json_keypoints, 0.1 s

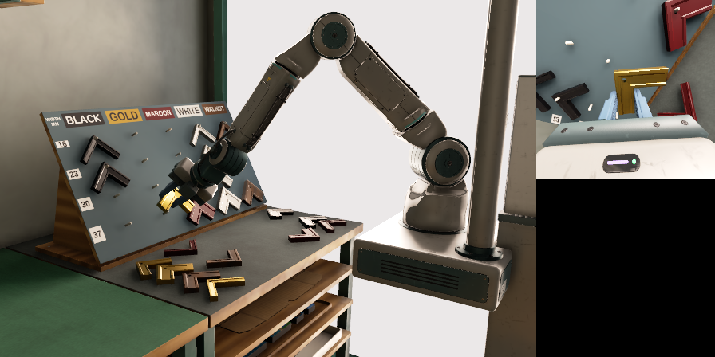R 635 307 138, 84 2 -55, -46 -52 -72, 29. Camera -277 1203 449, 55 -81 -20, -82 -57 1
{"arm": {"points": [535.1, 304.4, 203.7, 646.6, 319.7, 155.5, 624.2, 294.2, 120.3]}}

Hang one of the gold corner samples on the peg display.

{"arm": {"points": [552.6, 307.2, 199.0, 661.1, 316.8, 147.7, 654.4, 302.9, 134.9]}}
